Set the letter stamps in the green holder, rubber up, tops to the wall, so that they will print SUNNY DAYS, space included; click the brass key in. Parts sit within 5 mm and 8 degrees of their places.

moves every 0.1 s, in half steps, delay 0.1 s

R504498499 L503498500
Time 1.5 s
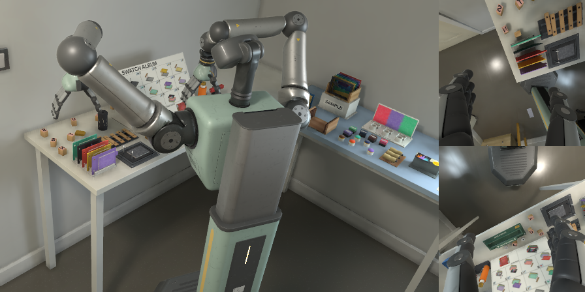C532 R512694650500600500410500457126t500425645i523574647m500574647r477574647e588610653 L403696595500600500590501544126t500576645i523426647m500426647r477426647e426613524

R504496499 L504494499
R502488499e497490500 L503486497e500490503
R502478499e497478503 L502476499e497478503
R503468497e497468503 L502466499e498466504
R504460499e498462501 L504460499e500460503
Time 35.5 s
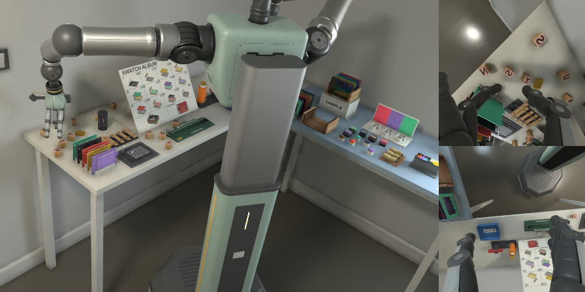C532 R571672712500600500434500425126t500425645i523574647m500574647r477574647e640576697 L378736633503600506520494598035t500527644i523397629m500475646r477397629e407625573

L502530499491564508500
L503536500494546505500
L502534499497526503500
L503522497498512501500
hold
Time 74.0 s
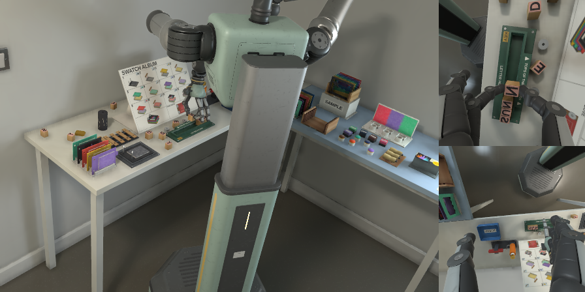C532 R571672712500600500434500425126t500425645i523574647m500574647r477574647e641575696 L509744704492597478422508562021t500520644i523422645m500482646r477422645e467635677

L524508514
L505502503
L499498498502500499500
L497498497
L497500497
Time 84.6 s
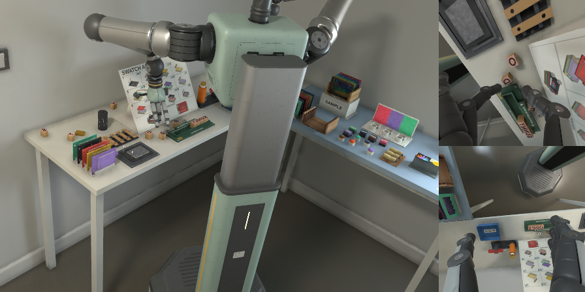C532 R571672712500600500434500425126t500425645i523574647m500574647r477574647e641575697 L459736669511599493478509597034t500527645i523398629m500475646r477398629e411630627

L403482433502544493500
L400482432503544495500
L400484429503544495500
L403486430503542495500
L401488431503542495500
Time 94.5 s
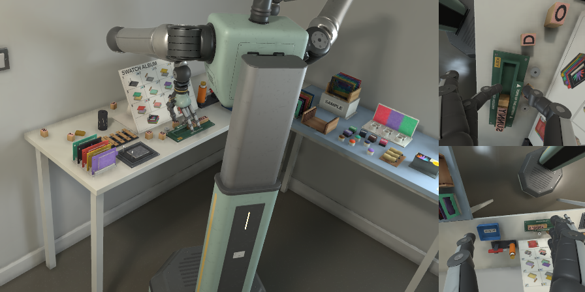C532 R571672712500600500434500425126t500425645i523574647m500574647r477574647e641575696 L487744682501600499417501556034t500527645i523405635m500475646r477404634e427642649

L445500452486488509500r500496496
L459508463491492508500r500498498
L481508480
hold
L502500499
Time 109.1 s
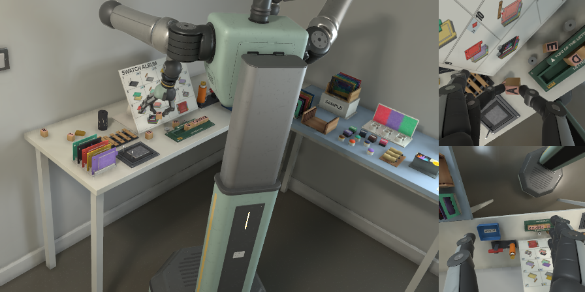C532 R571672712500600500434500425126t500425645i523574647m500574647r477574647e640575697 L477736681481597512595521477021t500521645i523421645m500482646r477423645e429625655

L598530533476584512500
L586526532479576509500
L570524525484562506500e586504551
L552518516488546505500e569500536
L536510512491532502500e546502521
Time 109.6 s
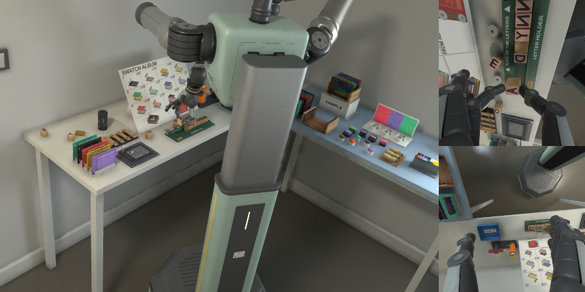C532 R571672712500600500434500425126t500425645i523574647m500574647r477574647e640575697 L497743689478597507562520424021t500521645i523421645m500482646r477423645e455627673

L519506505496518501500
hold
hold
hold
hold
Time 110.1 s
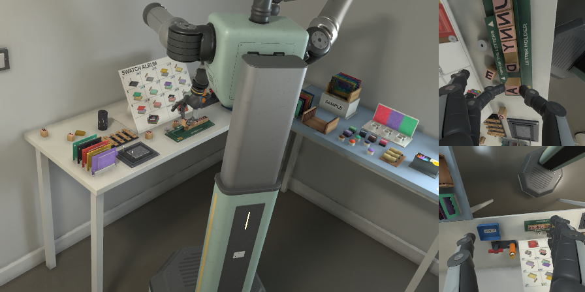C532 R571672712500600500434500425126t500425645i523574647m500574647r477574647e640575697 L498743689478597507558519421021t500521645i523421645m500482646r477423645e459628675

hold
hold
L497500497
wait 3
L500514503501498502500
L499528508504494502500
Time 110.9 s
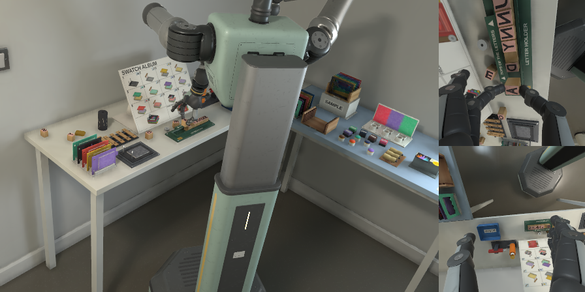C532 R571672712500600500434500425126t500425645i523574647m500574647r477574647e641575697 L498745690477597507559520422021t500521645i523421645m500482646r477423645e459629675

L501530507
L501528502
L500524500
L500518500t500492497i500501500m500510497
L502512499t500497499m500503499
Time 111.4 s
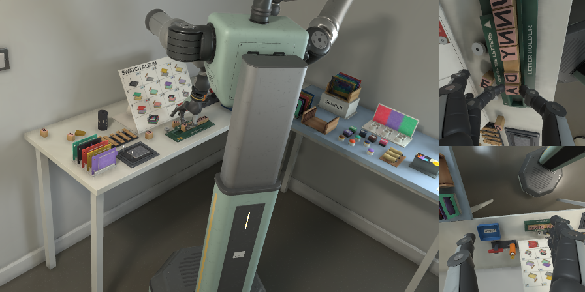C532 R571672712500600500434500425126t500425645i523574647m500574647r477574647e641575697 L499752691477597508560521423022t500521645i523422645m500481646r477423645e461634675

L500506497t500501500i500499500m500499500
L499502498i500499500
Lt500501500
Lt500501500m500499500
Lt500504500m500497500
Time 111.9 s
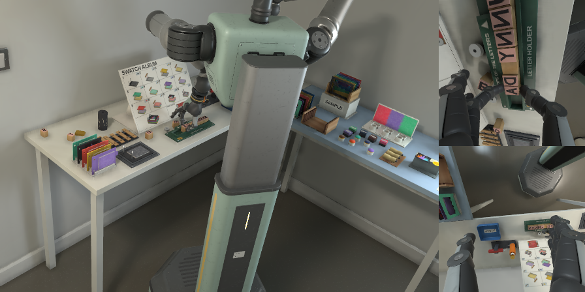C532 R571672712500600500434500425126t500425645i523574647m500574647r477574647e641575697 L499753691477597508560521423026t500522645i523421645m500479647r477423645e462635675

Lt500506500m500496500
Lt500506500
Lt500505500
L497488497t500501500
L497470497i500490495r500490495
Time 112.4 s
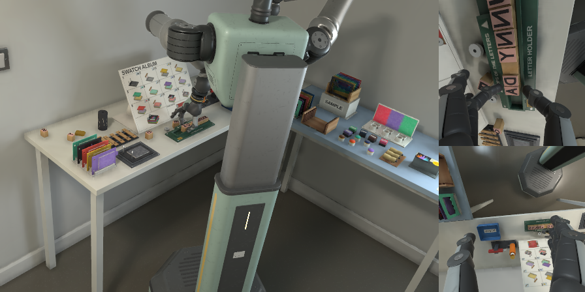C532 R571672712500600500434500425126t500425645i523574647m500574647r477574647e640575697 L498751691477597508560521423035t500528645i523421645m500475647r477423645e461634675

L483460486503486497500i500484490r500486492
L457462463506466495500i500484490r500486492
L430470444509446492500i500488491m500499500r500487491
L414474434512430490500i500491493r500490493
L408478433514420489500r500492494
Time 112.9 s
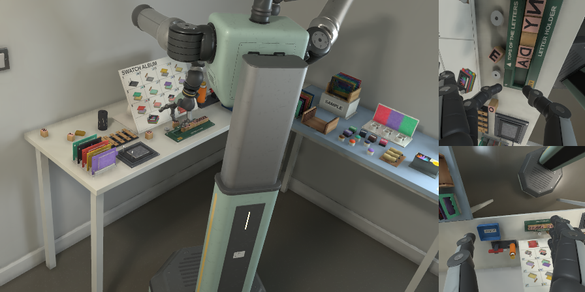C532 R571672712500600500434500425126t500425645i523574647m500574647r477574647e640575697 L483743679481598507589520460035t500528645i523402633m500475647r477403633e442629666

L411480439513416487500r500495496
L413480442511414488500i500497497r500496497e399484400
L414480446510414490500r500497498e412482394
L416480452508414491500i500498498r500498498e427488389
L417480457507414489500i500496497e432498374
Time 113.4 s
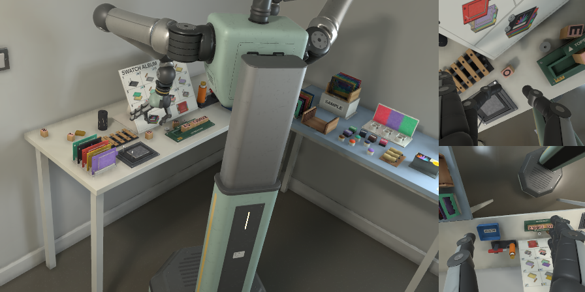C532 R571672712500600500434500425126t500425645i523574647m500574647r477574647e641575696 L462738665487599505594510534035t500528645i523400632m500475647r477398629e415625637

L418482461507416489500e444504370
L416482461505414491500i500498498
L414482465504412492500
L416484468501414492500
L413484470501412492500r500500501
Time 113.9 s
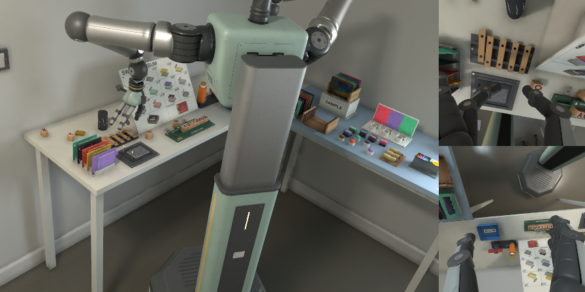C532 R571672712500600500434500425126t500425645i523574647m500574647r477574647e641575696 L439733656495600502538500592035t500528645i523397629m500474647r477398629e405624603

L416486474501416492500
L414488475499416493500r500500501
L410490476496414493500
L408494480496414493500
L402498482495412494500r500499499
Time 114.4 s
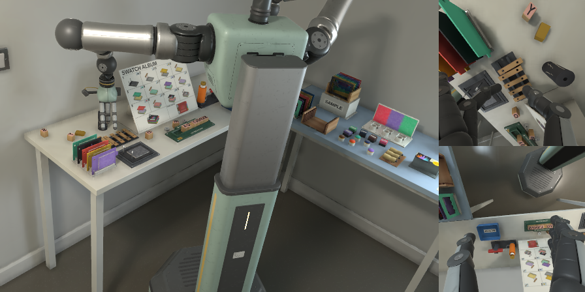C532 R571672712500600500434500425126t500425645i523574647m500574647r477574647e640575697 L412731649504600500450502587035t500528645i523397629m500474647r477399631e405624585

L398504486493414495500e498496504
L393512490492416494500e498496523
L398524493493424495500
L412538495493440498500
L437546495494458499500
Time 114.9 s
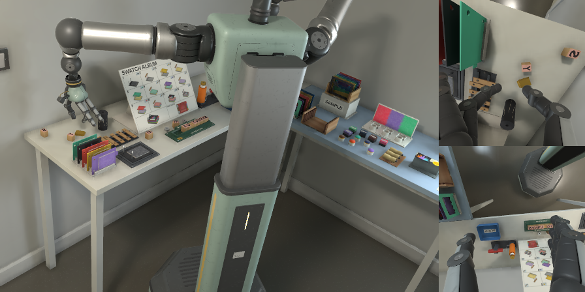C532 R571672712500600500434500425126t500425645i523574647m500574647r477574647e640575696 L385738647510599497407510535035t500528645i523397629m500474647r477399631e404625591

L465546498497478500500
L486534499498492501500
L499514498
L503500497501500502500
hold
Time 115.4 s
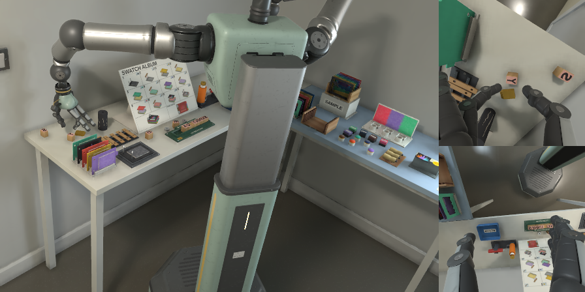C532 R571672712500600500434500425126t500425645i523574647m500574647r477574647e641575696 L381745647510599497405511528035t500528645i523397629m500474647r477399631e404628597

hold
L503498500
hold
L506498501
L507496502
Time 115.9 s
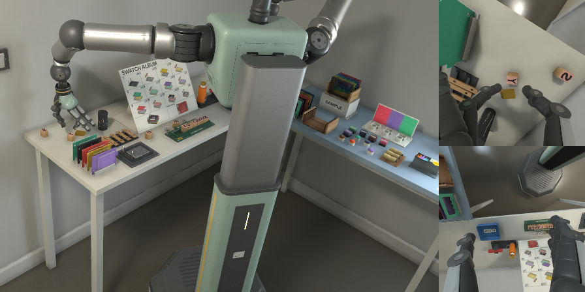C532 R571672712500600500434500425126t500425645i523574647m500574647r477574647e640575696 L382745648510599497405511528035t500528645i523397629m500474647r477399631e404628597

hold
hold
L502498499
L502500499
L505514496
L506528495500502500500
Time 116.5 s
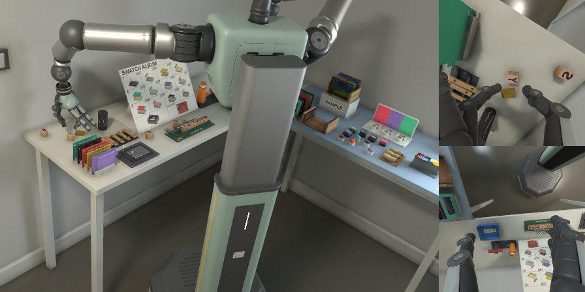C532 R571672712500600500434500425126t500425645i523574647m500574647r477574647e640575696 L382745648510599497405510528035t500528645i523397629m500474647r477399631e404629598

L505536496
L503536497500502500500m500501500
L502526499t500496500m500505500
L502516499t500492500
L504508499t500491500m500505500
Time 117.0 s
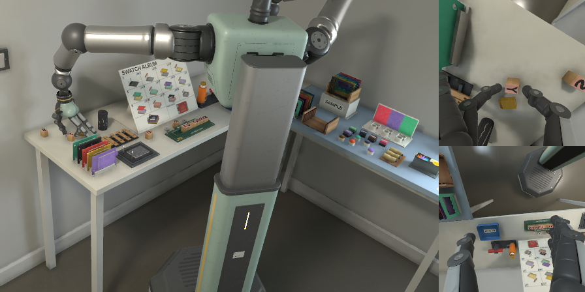C532 R571672712500600500434500425126t500425645i523574647m500574647r477574647e640575696 L382754647511599497405511529031t500526645i523397629m500477647r477399631e405633602

Lt500496500m500505500
Lt500496500m500505500
Lt500498499i500501501m500505498r500499499
Lt500494498i500505504m500510496r500501501
Lt500491497i500506505m500514494r500505504
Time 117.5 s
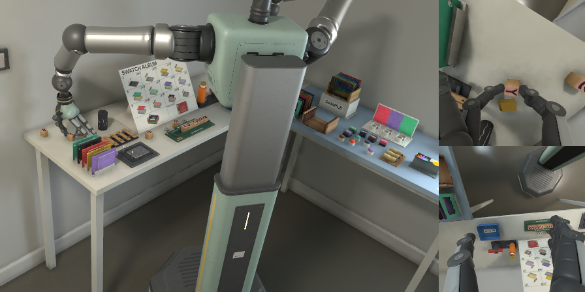C532 R571672712500600500434500425126t500425645i523574647m500574647r477574647e640575696 L382755647510599497405511529022t500521645i523400631m500481646r477400632e405633602

Li500506505r500507506
L500496497t500490497i500506505m500513496r500507506
Li500506505r500506505
Li500507505r500505504
Li500507504
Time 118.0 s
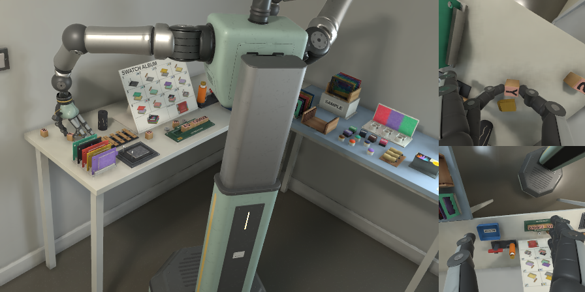C532 R571672712500600500434500425126t500425645i523574647m500574647r477574647e640575696 L382755647510599497405511529021t500520645i523408638m500481646r477409638e405633602

hold
L504490499i500505503m500514495r500501501
L507472505498498501500i500507504
L517460514498494501500
L536458528497490500500
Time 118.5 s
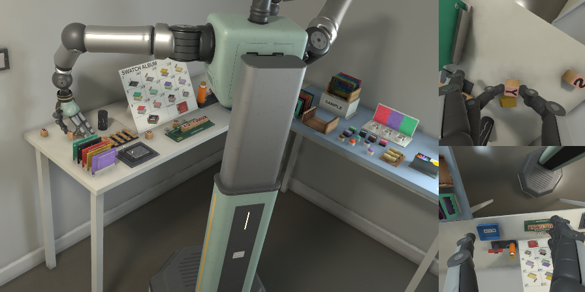C532 R571672712500600500434500425126t500425645i523574647m500574647r477574647e640575696 L385749649510599496404511526021t500520645i523418644m500481646r477411640e405631600

L559458537497490500500
L584462539497494500500e499484506
L603470534e499486508
L616474534498504501500
L624480530498508501500
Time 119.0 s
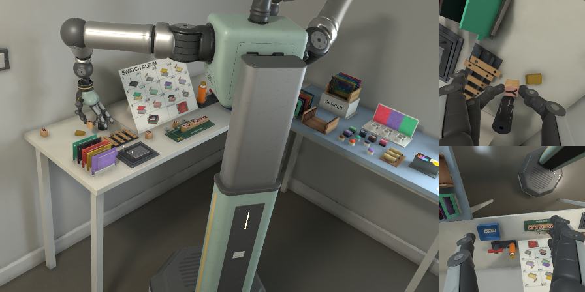C532 R571672712500600500434500425126t500425645i523574647m500574647r477574647e640575697 L407741658509599495403510524021t500520645i523419644m500481646r477411640e405627601

L624486527500512500500
L624490527500514500500
L622492531502516499500e510504562
L626496533502518499500
L625498535500518500500
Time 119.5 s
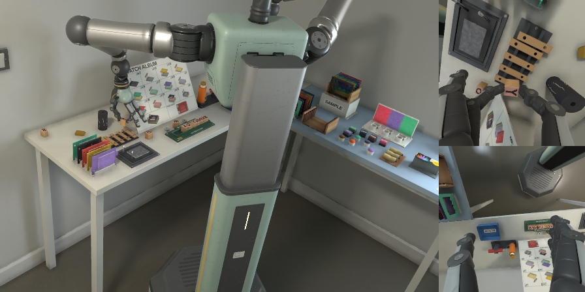C532 R571672712500600500434500425126t500425645i523574647m500574647r477574647e640575697 L441739667508600495408509537021t500520645i523419644m500481646r477411640e407629614

L622502537500518500500
L620506538502520499500e540518599
L621508540502522499500e551516606
L621510540502522499500
L610512539500520500500
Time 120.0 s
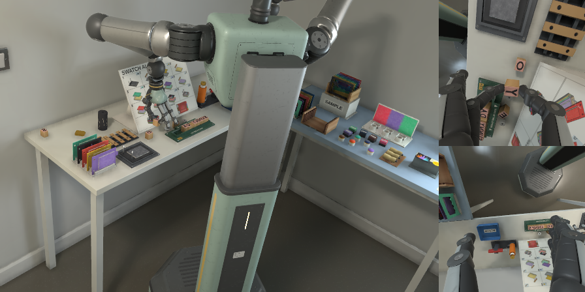C532 R571672712500600500434500425126t500425645i523574647m500574647r477574647e640575697 L473741677507600494416509554021t500520645i523419644m500481646r477411640e419634641

L599512535502518499500
L581510529502514499500
L561508520502510499500
L539506512502508499500
L517502504
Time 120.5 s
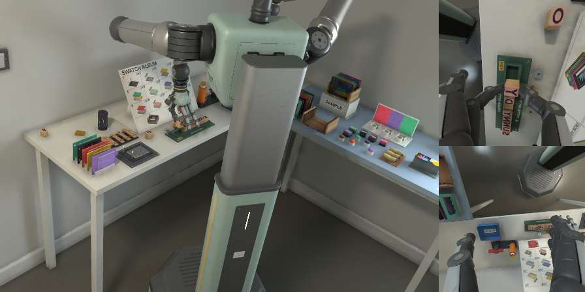C532 R571672712500600500434500425126t500425645i523574647m500574647r477574647e640575696 L494744685506600494424509565021t500520645i523419644m500481646r477411640e433639656

hold
hold
hold
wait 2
L497500497
hold
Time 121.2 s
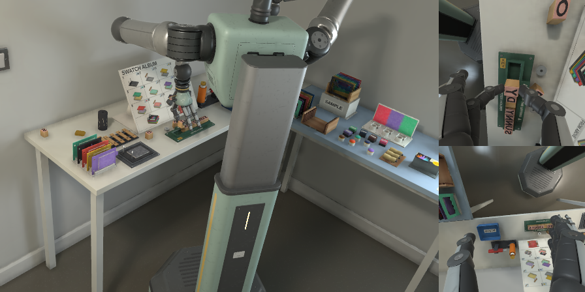C532 R571672712500600500434500425126t500425645i523574647m500574647r477574647e641575696 L494744685506600494424509565021t500520645i523419644m500481646r477411640e433639656

hold
L499498498
hold
L502504499501500502500
L504516499504500502500
L506526501504500502500
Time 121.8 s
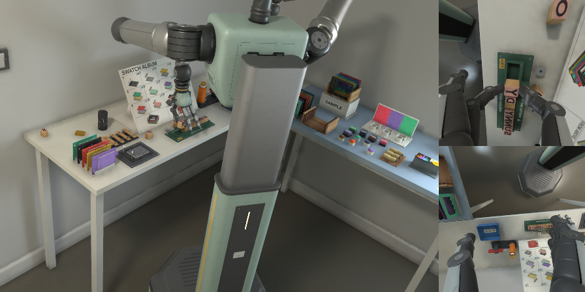C532 R571672712500600500434500425126t500425645i523574647m500574647r477574647e641575696 L494747685505600495424507565021t500520645i523419644m500481646r477411640e433640656

L504528502
L501526502
L500522500
L500518500t500495498i500501500m500508498
L500510500t500499500i500501500m500501500
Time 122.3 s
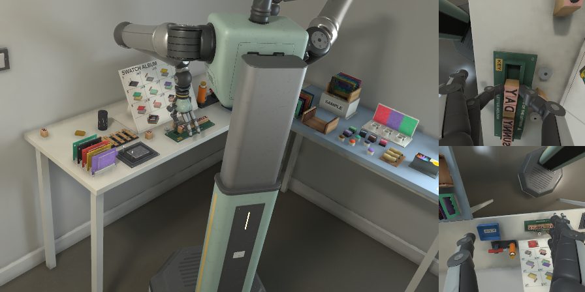C532 R571672712500600500434500425126t500425645i523574647m500574647r477574647e641575696 L495753686505600496424507565021t500520645i523420644m500481646r477411640e435644657

Lt500501500i500499500m500499500
Li500499500
L500502497t500502500
Lt500503500m500500499
Lt500507500m500496499
Lt500508501i500490494m500495500r500493495
Lt500509501i500484490
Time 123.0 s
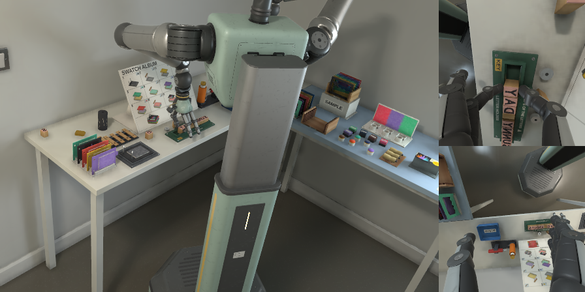C532 R571672712500600500434500425126t500425645i523574647m500574647r477574647e640575697 L495753686505600496424506565027t500522644i523419644m500477646r477411640e436645657

Lt500509501i500484489m500498500r500494495
L496486498t500509501r500495496e497486503
L495470497i500495496
L484464493500498500500t500501501r500494495
L469468484500496500500t500497500i500496497r500496497
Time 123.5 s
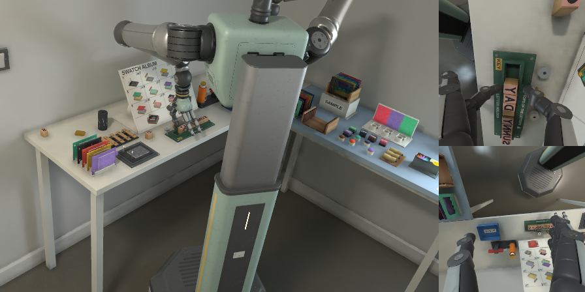C532 R571672712500600500434500425126t500425645i523574647m500574647r477574647e640575696 L494749686505600496424506565039t500531645i523404635m500474646r477404635e433641656

L447470477500496500500t500496500i500496496r500496497
L430472469501496502500i500496497m500500501r500496497
L413472463501494502500r500496496
L399472459500492503500e442468426
L392476457500492503500m500501500e442462418
